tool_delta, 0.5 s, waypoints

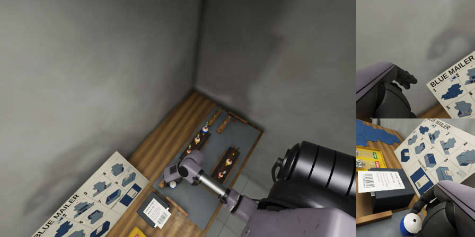R -28 879 123, 3 98 -20, -99 0 -13, 19, tips 15 23 124, 22 68 126, 5 45 66, -12 41 59, -27 39 54. L -434 592 -173, 0 100 0, 81 0 -58, 96, tips 15 12 123, 26 -105 124, 5 -106 125, -16 -106 122, -40 -102 103. Base. Head -54 60. Camera 987, 0 87 50, 100 0 0

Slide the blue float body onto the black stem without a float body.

R452411383493501535485t501506499i500494499m500500500r500500500l500500500 L500500500t500500500i500500500m500500500 B500500499
